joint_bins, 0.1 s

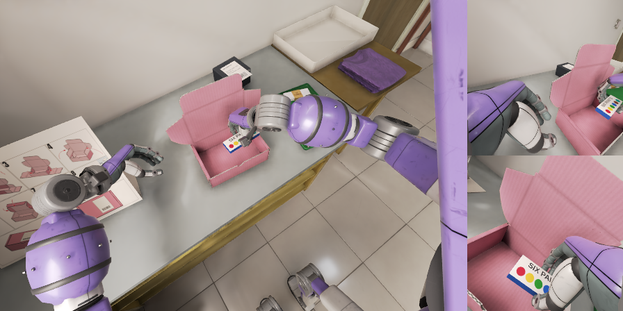R joints 76 33 -52 107 30 -86 49, 562 -105 900, 0 0 -100, 100 6 0, 37, tips 15 19 124, 21 71 125, 4 71 125, -12 70 122. L joints 72 36 -26 79 84 -72 8, 591 151 951, -23 -60 -77, -93 36 0, 24, tips 15 -27 124, 21 -66 126, 4 -66 126, -13 -66 122. Torso joints 418. Base. Camera 243 101 1453, 44 -24 -87, -56 -83 -6

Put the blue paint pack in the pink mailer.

129 122 125 124 124 128 130 58 128 128 128 128 128 128 128 128 128 128 128 128 128 128 128 129 128 128 129 62 128 128 128 128 128 128 128 128 128 128 128 128 128 128 128 128
